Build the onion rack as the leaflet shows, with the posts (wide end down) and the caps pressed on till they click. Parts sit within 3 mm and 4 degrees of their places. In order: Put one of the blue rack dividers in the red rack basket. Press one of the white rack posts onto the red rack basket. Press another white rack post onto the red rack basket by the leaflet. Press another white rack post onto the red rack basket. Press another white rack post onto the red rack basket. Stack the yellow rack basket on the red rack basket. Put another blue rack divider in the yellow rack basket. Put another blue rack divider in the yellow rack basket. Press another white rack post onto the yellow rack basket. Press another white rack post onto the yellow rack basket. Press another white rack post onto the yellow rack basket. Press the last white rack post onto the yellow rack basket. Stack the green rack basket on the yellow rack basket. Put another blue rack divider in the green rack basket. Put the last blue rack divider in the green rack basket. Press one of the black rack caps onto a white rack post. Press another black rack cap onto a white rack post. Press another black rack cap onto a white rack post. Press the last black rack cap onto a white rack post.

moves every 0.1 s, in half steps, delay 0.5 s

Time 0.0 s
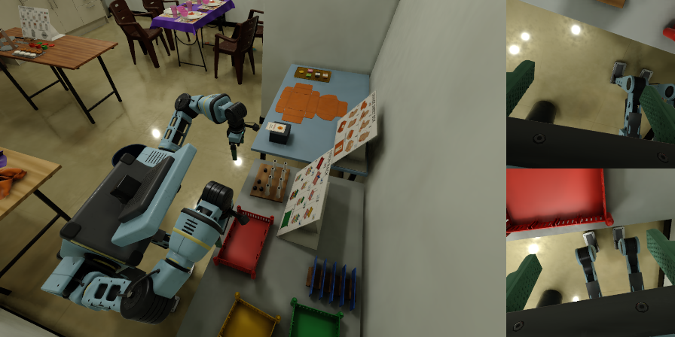C549 R472699348500600500477500403110e434666286 L481703454500600500477500403110e419669496

hold
B503501501
B511505505
B521510509
B532515513
B541519517
B548523521
B553526523
B557528524
B559529525
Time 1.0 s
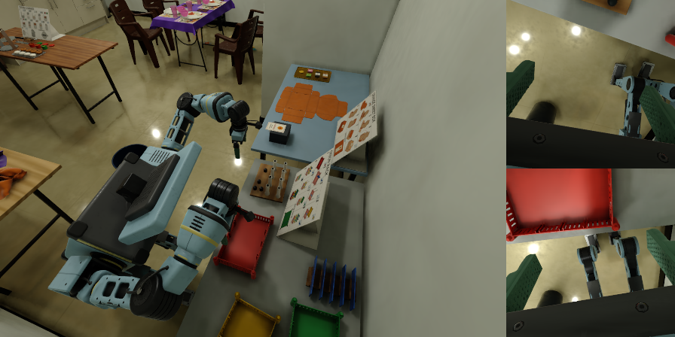C549 R481698353500600500480500402110e445666289 L488703459500600500479500402110e425669499

B558528525
B556527524
B551525522
B545522520
B538518517
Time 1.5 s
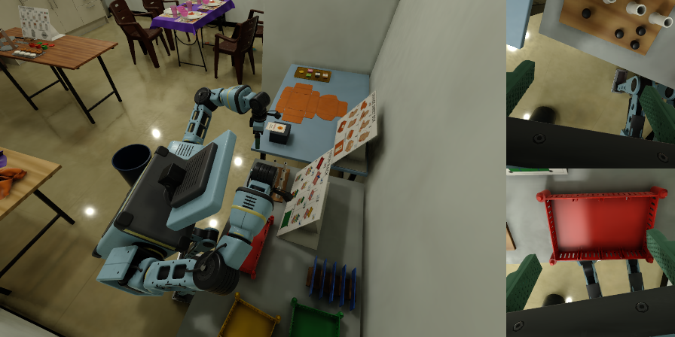C549 R514699372500600500488500401110e483666305 L512703478500600500488500401110e445669513

B529514513
B519509508
B508504504
hold
hold
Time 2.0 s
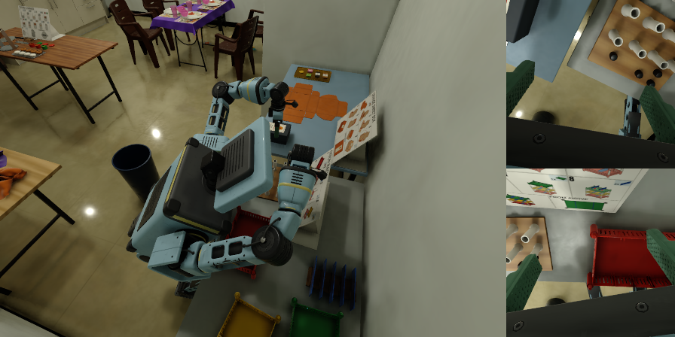C549 R543699392500600499496499400110e517666323 L532703497499600500496500400110e462669526

hold
hold
hold
hold
R506480490500510500469
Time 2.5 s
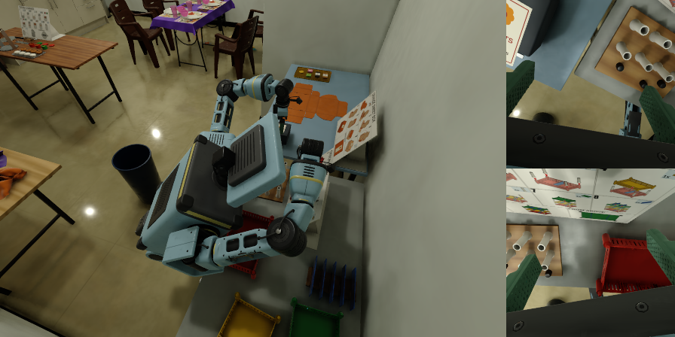C549 R547698395500600500498500400110e523666327 L534703501500600500498500400110e465668529

R516464476500522500460
R528468456500532500460
R538486440500536500460
R542498432500536500460
R544506430500536500469
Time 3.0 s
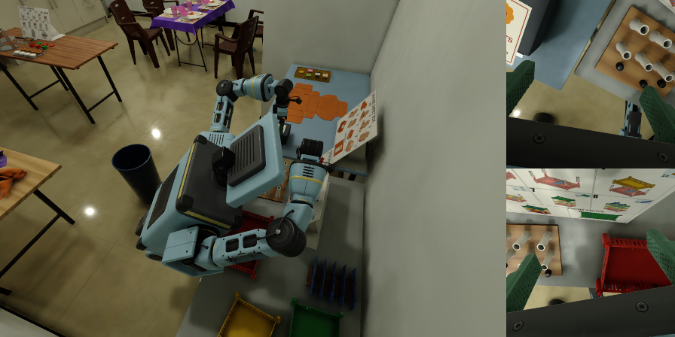C549 R548697395500600500495500400104e522666327 L534703501500600500498500400110e465669529

R544512432500538500500
R542518432500538500500e496506462
R542518432500536500500
R542516432500536500500
R544520434498538500500
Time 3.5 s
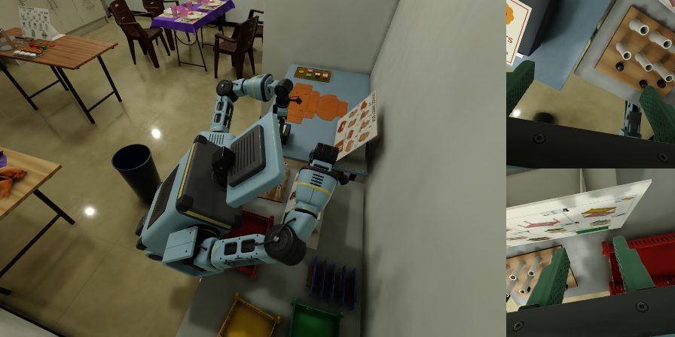C549 R558693380500600500464500407032e521665318 L535703501500600500498500400110e465669529

R542520434498538500500
R542518432500536500500
R542518434500536498500
R542526434500538498500
R540530436500536500500
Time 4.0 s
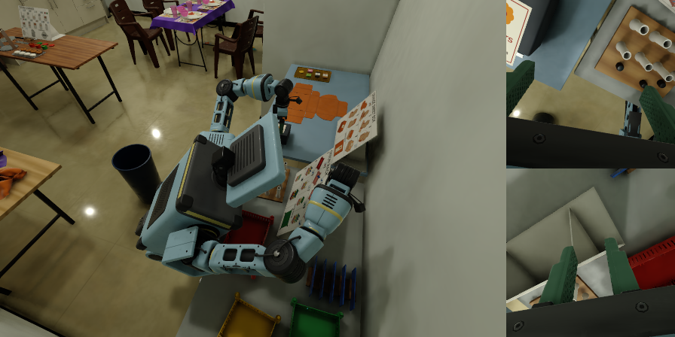C549 R570698362500600500433500425030e521669309 L535703501500600500498500400110e465668529

R538538438498536500500
R536544444498536500500
R532552452500538498500
R528562456500538498500e500522480
R522568464500536500500
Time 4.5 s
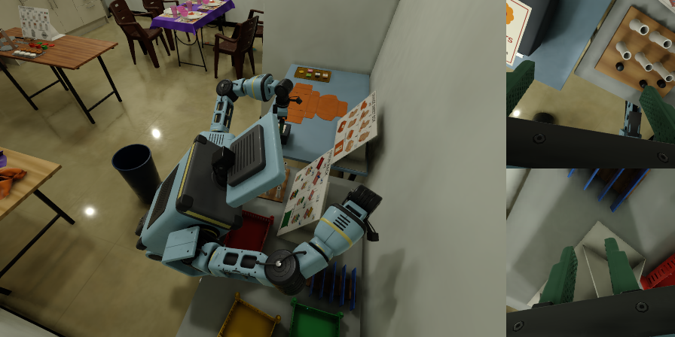C549 R582704344500600500412500453030e521673303 L535703501500600500498500400110e465668529

R516572472500536500500
R512576480500536500500
R508580488500536500500
R504580494500538498500
R502578498500536498500
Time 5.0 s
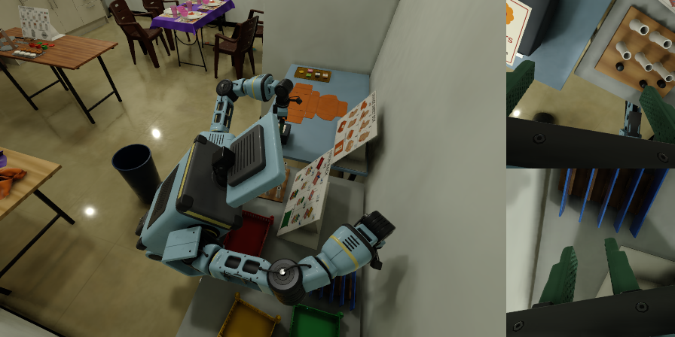C549 R590720331500600500401500487030e522680299 L535703501500600500498500400110e465668529

R500566500500530500500
R500552500500522500500
R500534500500512500500
R500522500
R500510500
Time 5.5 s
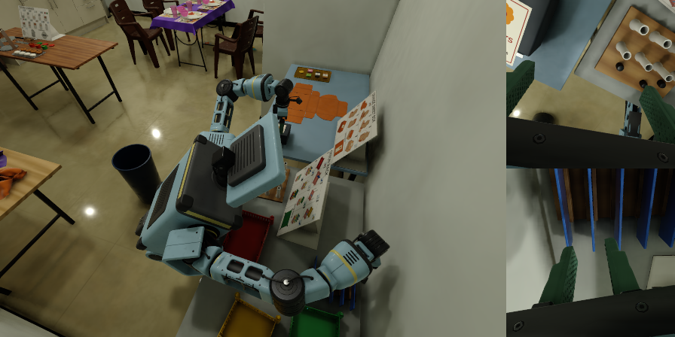C549 R592741328500600500402500521030e524689294 L535703501500600500498500400110e465668529

hold
hold
hold
R498516502500500498500
R496534504
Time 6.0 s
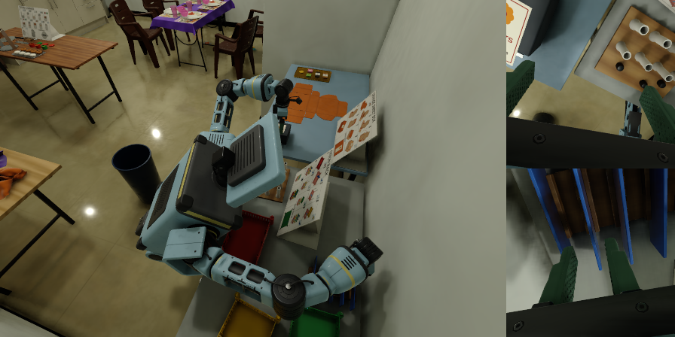C549 R593750328500600500405500532030e524693294 L535703501500600500498500400110e465668529

R496546504e498510496
R498544502e500512498
R500532502
R500520500
hold
R500502500
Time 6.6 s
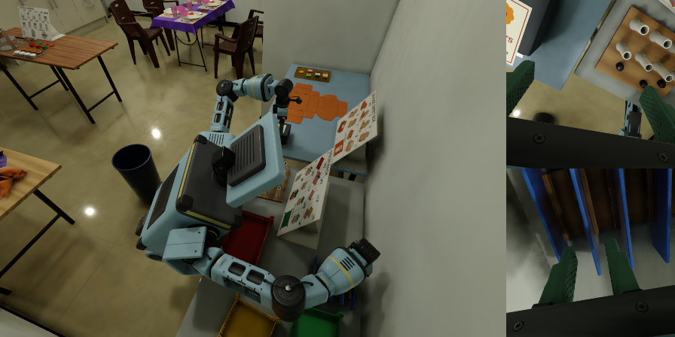C549 R592755328501600500405501531030e524695293 L535703501500600500498500400110e465669529

R500500500502500500470
hold
hold
hold
R500502500
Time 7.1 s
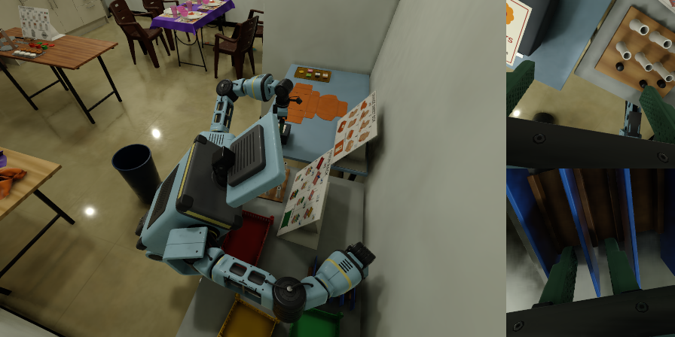C549 R592761329500600500405500532030e524697293 L535703501500600500498500400110e465668529

hold
hold
hold
R500472500
R500442500
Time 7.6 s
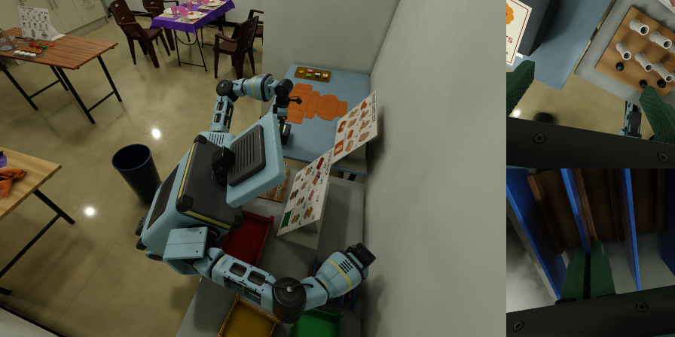C549 R592761329501600501405500531003e524698293 L534703501500600500498500400110e465668529

R500416500
R500410500
R500420500
R500440502498500500500
R502466500
hold
R500500500
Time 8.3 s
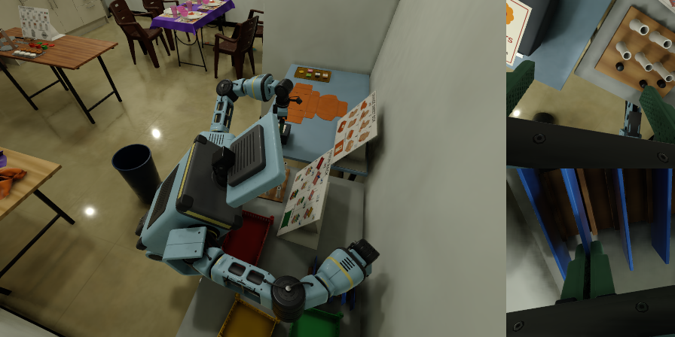C549 R592748329501600501405500532003e523691293 L534703501500600500498500400110e465668529

hold
hold
hold
R500496500 L500498500
R500488500e498494500 L500488500e496486498
